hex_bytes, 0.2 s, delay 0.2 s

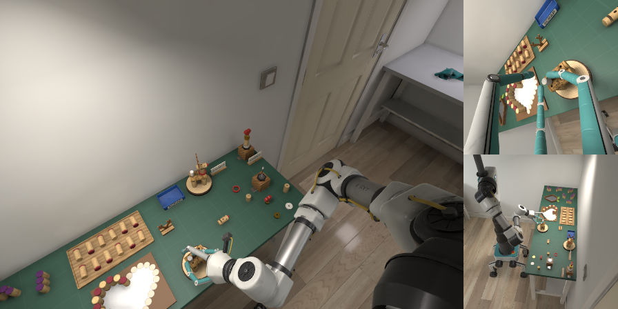R -137 821 268, -66 64 38, 55 77 -32, 30, tips 0 -23 199, 18 10 199, -18 11 199. Base. Camera 940, 0 76 65, 100 0 0

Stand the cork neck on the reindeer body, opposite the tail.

9EE7EF7BF7F98C4887D1E800800800800800800800800800800800800
